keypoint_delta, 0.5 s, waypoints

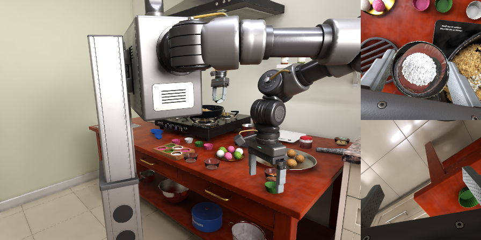R 244 335 635, 0 100 0, -33 0 94, 110. L 225 176 1362, -12 96 -25, -58 14 80, 70. Base. Camera 451, -1 21 98, 100 4 0

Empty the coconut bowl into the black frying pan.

R500500500 L459510588529507494532500513 B500500500
